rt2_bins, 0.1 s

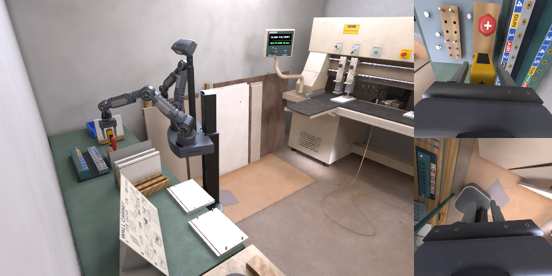R 153 -416 157, 0 0 -100, -71 -71 0, 34. L 610 63 191, 0 0 -100, 95 30 0, 66. Base. Camera 386 1820 946, -25 -87 -43, -96 28 -1

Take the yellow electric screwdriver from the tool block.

0 128 128 128 128 128 128 176 128 128 122 128 129 128 194 128 128 128
